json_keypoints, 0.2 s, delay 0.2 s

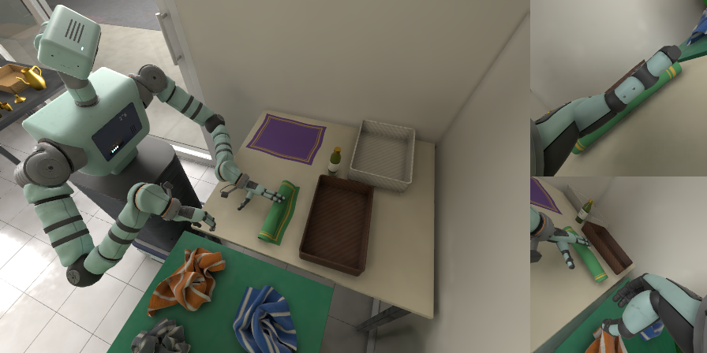R 516 -151 132, 14 3 -99, 97 21 14, 31, tips 13 17 104, 17 61 106, 3 61 105. L 631 60 -1, 47 -11 -88, -88 -6 -47, 81, tips 102 -1 27, 22 -121 81, 3 -129 85. Base. Camera 871 -389 838, -28 54 -79, 92 38 -7
{"right": {"points": [499.7, -154.7, 251.0, 491.4, -156.7, 128.6, 540.6, -146.0, 135.7], "thumb": [12.8, 17.4, 104.3], "index": [17.4, 60.9, 105.6], "middle": [3.1, 60.8, 105.2]}, "left": {"points": [574.4, 73.8, 103.7, 586.6, 57.4, -24.8, 675.3, 63.4, 22.2], "thumb": [102.3, -1.0, 26.6], "index": [22.4, -120.8, 81.5], "middle": [3.4, -128.9, 85.4]}, "base": [0.0, 0.0, 0.000]}

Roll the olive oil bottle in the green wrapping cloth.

{"right": {"points": [499.8, -154.8, 250.9, 491.4, -156.8, 128.5, 540.7, -146.1, 135.6], "thumb": [12.8, 17.0, 104.3], "index": [17.3, 61.0, 105.6], "middle": [2.9, 60.1, 105.2]}, "left": {"points": [570.5, 74.2, 94.1, 582.7, 57.9, -34.3, 671.2, 63.9, 12.5], "thumb": [102.2, -0.7, 26.5], "index": [22.9, -121.0, 81.2], "middle": [3.2, -128.8, 85.7]}, "base": [-0.1, 0.0, 0.000]}
